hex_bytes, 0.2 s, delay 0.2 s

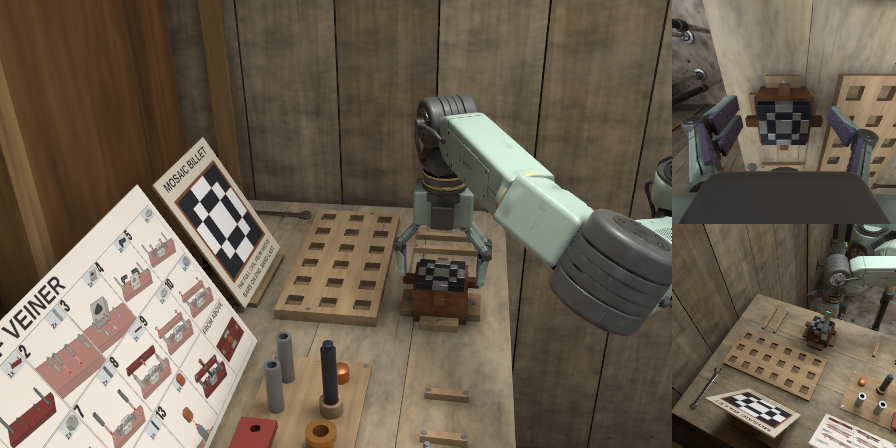R 137 585 903, -1 100 0, -98 0 19, 106. Base. Camera 675, -2 48 88, 100 4 0

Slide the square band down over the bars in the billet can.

80576B675800800800007800800800
